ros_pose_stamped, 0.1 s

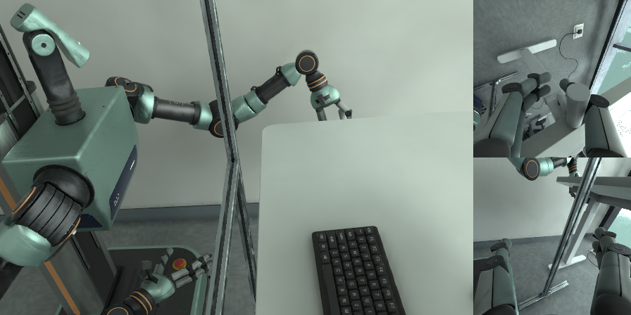R 268 -96 537, 50 86 -7, 84 -47 28, 126, tips 0 -75 146, 12 74 147, -12 74 147. L 705 328 619, 40 -29 -87, 87 -18 46, 13, tips 0 21 148, 12 -9 147, -12 -9 147. Camera 548 -792 1347, -13 80 -58, 99 7 -13
right_pose: {position: {x: 0.2676, y: -0.0961, z: 0.5369}, orientation: {x: -0.576, y: -0.451, z: -0.634, w: 0.251}}
right_gripper: {position: 0.1261}
right_thumb: {thumb_x: 0.0000, thumb_y: -0.0749, thumb_z: 0.1456}
right_index: {index_x: 0.0115, index_y: 0.0736, index_z: 0.1467}
right_middle: {middle_x: -0.0115, middle_y: 0.0736, middle_z: 0.1467}
left_pose: {position: {x: 0.7046, y: 0.3277, z: 0.6188}, orientation: {x: 0.764, y: 0.592, z: 0.071, w: 0.244}}
left_gripper: {position: 0.0128}
left_thumb: {thumb_x: 0.0000, thumb_y: 0.0208, thumb_z: 0.1477}
left_index: {index_x: 0.0115, index_y: -0.0089, index_z: 0.1467}
left_middle: {middle_x: -0.0115, middle_y: -0.0093, middle_z: 0.1468}

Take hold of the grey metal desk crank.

right_pose: {position: {x: 0.2675, y: -0.0961, z: 0.5371}, orientation: {x: -0.576, y: -0.451, z: -0.634, w: 0.250}}
left_pose: {position: {x: 0.6746, y: 0.3268, z: 0.5791}, orientation: {x: 0.762, y: 0.576, z: 0.111, w: 0.275}}
left_gripper: {position: 0.0003}
left_thumb: {thumb_x: 0.0000, thumb_y: 0.0008, thumb_z: 0.1417}
left_index: {index_x: 0.0115, index_y: -0.0088, index_z: 0.1463}
left_middle: {middle_x: -0.0115, middle_y: -0.0092, middle_z: 0.1469}
